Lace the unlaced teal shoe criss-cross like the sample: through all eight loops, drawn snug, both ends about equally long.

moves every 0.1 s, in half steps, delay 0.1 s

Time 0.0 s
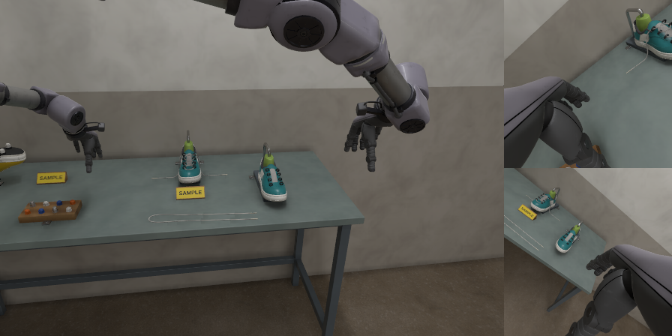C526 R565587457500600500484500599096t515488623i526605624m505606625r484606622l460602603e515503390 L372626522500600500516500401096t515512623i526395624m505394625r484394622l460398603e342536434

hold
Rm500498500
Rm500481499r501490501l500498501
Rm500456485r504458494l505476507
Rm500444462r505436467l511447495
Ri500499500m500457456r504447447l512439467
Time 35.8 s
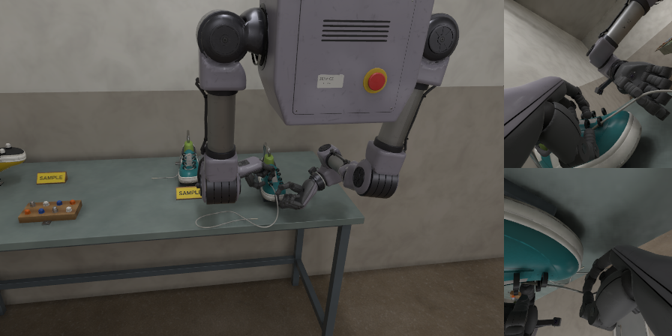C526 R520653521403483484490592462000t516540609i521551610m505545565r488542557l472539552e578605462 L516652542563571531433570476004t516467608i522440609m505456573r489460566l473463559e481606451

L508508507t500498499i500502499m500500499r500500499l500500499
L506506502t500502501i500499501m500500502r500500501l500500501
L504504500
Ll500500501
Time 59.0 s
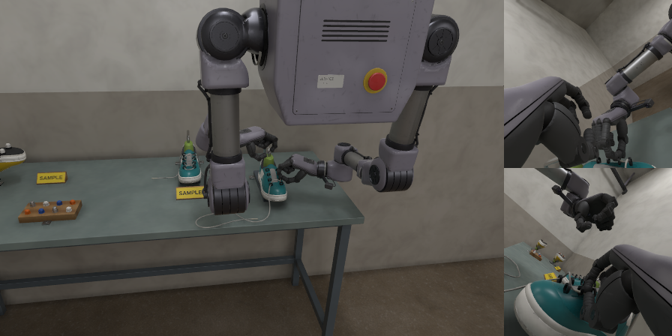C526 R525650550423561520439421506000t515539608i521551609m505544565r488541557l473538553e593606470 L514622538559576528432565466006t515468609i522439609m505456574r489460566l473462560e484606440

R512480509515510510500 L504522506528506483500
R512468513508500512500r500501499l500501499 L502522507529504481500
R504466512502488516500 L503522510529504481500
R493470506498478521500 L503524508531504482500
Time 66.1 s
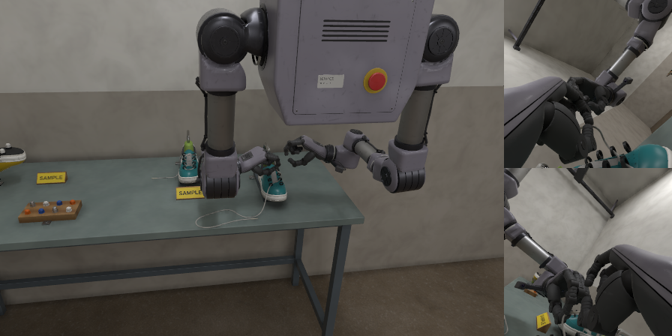C526 R529628542414550499450414505006t515532608i522561609m505543574r489540566l473538559e599606468 L522639544578552534446584495000t516461609i521450610m505456567r488458559l473461554e480606455

R497502480 L492510493469490518500r500500499
R500500496 L493510495469490518500
L493512495469492518500m500500499
L493514495467492519500l500500499
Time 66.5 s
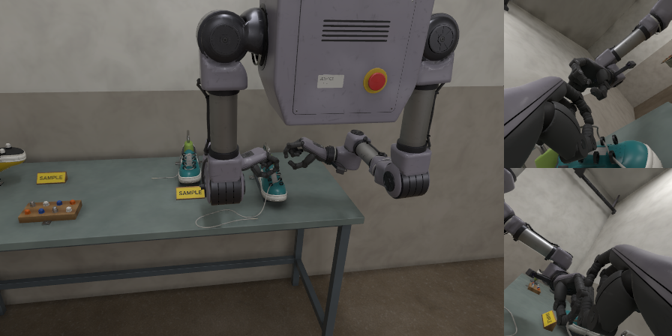C526 R529628539414551500449414506006t515532608i522561609m505543574r489540566l473538559e599606465 L520642543568569525436572473000t516460609i521450610m505455566r488458558l472461553e484606450

L493516495467492519500
L493516497469490520500r500500499
L492520499469490518500
L494516500475492514500
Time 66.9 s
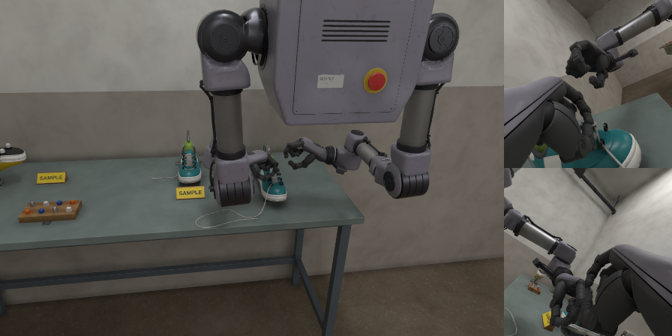C526 R529628539414551499449414506006t515532608i522561609m505543574r489540566l473538559e599606465 L517646541556582511430554453000t516460609i521450610m505456565r488458557l472461552e489606450

L497508501
hold
hold
Lm500500499
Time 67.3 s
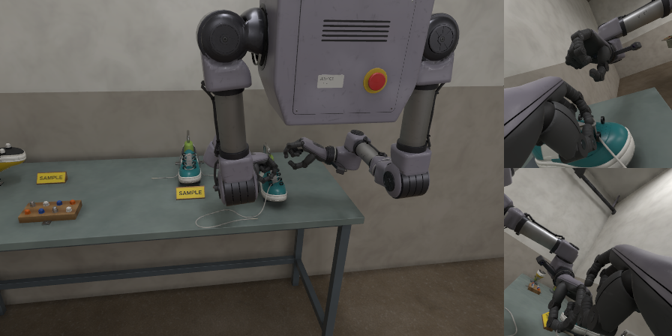C526 R529628539414551499449414506006t515532608i522561609m505543574r489540566l473538559e599606465 L517647541554584507430549449000t516460609i521450610m505456565r488458557l472461552e491606451

hold
hold
hold
R499496504500502496500 L499502502492498499500
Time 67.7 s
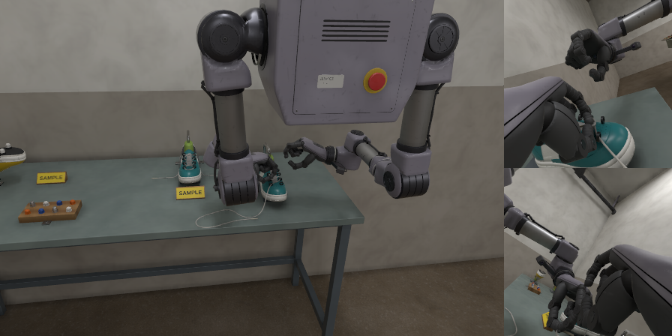C526 R529628539414551499449414506006t515532608i522561609m505543574r489540566l473538559e599606465 L517647541554584508430549449000t516460609i521450610m505456564r488458557l472461552e491606451

R500490506500502489500 L499502504483496500500
R500488506501502487500 L500502506479496498500
R500488506500502489500 L500502506482496497500
R500488506500504489500 L500502506
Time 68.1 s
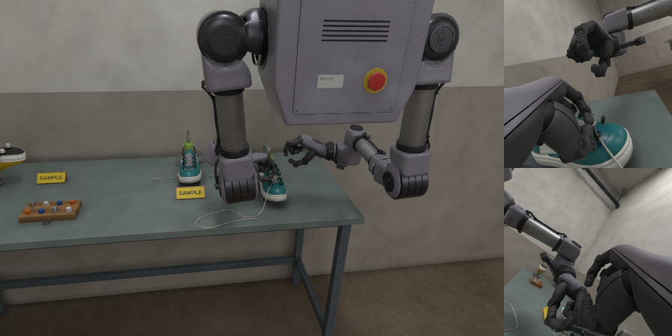C526 R529626541419558501442419507006t515532608i522561609m505543574r489540566l473538559e598606464 L517648542555584498432543441000t516460609i521450610m505456564r488458557l472461552e491605454

R500486506500504489500 L499502508t501494497
R500486506500502489500 L498502510504504501500
R500488506500502489500 L498502510509506504500
R500488506501502487500 L497502507513508505500
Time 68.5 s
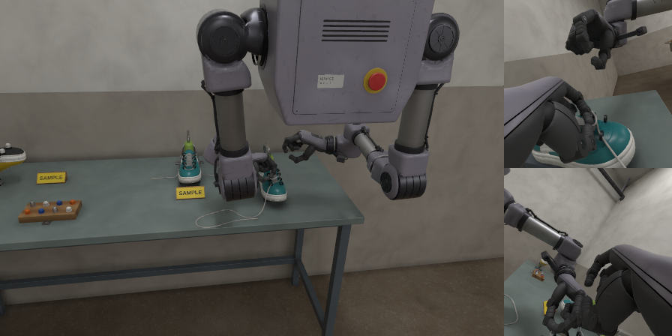C526 R529624542424564503436424508006t515532608i522561609m505543574r489540566l473538559e596606463 L517648544554584499430544443000t516460609i521450610m505456564r488458557l472461552e490605456

R500488506501504487500 L498502506514510503500
R500488506500504489500 L497502507513510501500
R500490506500502489500 L498502510514506501500
R500488506501502487500 L502500507517504500500t501495497i500504497m500500501r500500501
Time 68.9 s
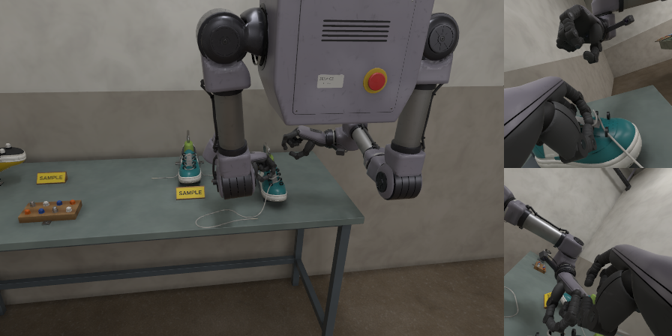C526 R529622543430571504430429509006t515532608i522561609m505543574r489540566l473538559e593606463 L516649546552585504426548452000t516460609i521450610m505456564r488458557l472461552e489605458

R500488506501502487500 L504500506520502497500t500496498m500500502r500500502l500500501
R500488506500502489500 L504502506524496499500m500500503l500500502
R500488506500504489500 L504500506525490501500l500501502
R500492504 L504500501516492502500r500501501
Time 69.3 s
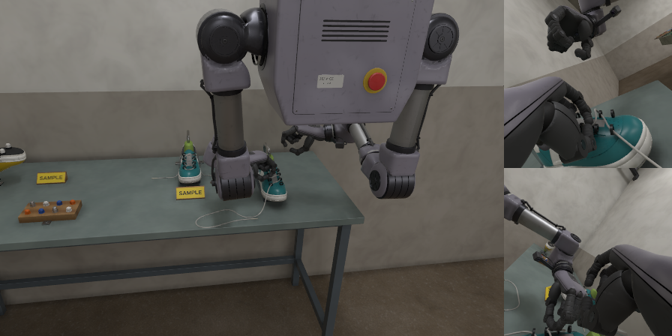C526 R529619545436577506424436511006t515532608i522561609m505543574r489540566l473538559e588606463 L517649548552583519427555459000t515460609i521450610m505456567r488458559l473461554e489605455

hold
Lm500501501
Lr500500501
L500500500
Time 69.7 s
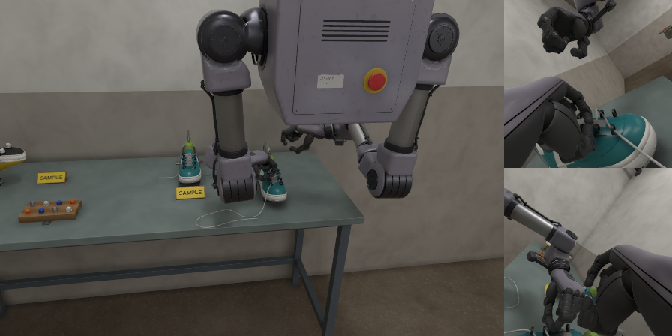C526 R529619545437577506424436511006t515532608i522561609m505543574r489540566l473538559e587606463 L517649548551583522427556460000t515460609i521450610m505456568r488459560l473461554e490605453

hold
Lt501497498i500503498m500500501l500500501
Lt500502499i500497499m500500503r500501502l500500503
Lt500507499i501490499m500500505r500501505l500501504
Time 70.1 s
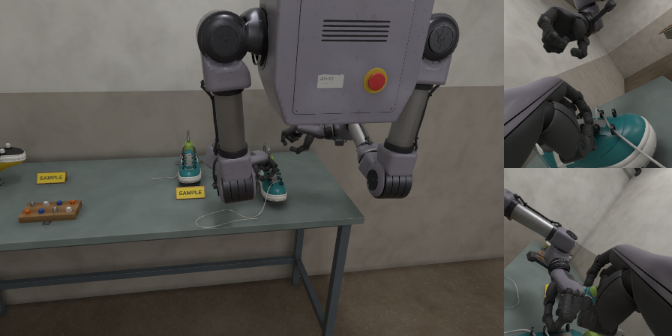C526 R529619545437577506424436511006t515532608i522561609m505543574r489540566l473538559e587606463 L517649548551583522427556460000t515461609i521449610m505457569r489459561l473462555e490605454

Lt500509500i501488500m500500505r500501505l500501504
hold
Lt500504500
hold
